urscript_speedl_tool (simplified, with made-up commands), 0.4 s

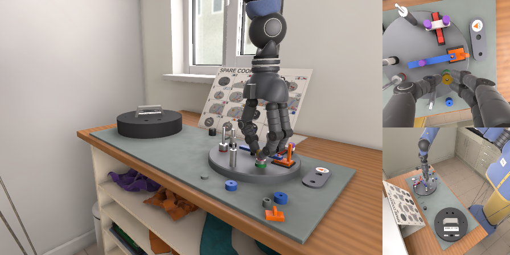R 167 202 532, 2 100 -3, 52 -3 -86, 16, tips 0 -21 176, 15 17 178, -15 18 179. Base. Camera 278, 0 27 96, 100 1 0

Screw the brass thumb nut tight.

speedl(in_tool([0.002, 0.001, -0.001, 0.00, -0.07, 1.85]), a=5)
rq_move(255)
set_thumb([0.000, 0.026, -0.007])
set_index([0.000, -0.007, -0.004])
set_middle([0.000, -0.021, -0.005])
set_base([0.000, 0.000, 0.000])
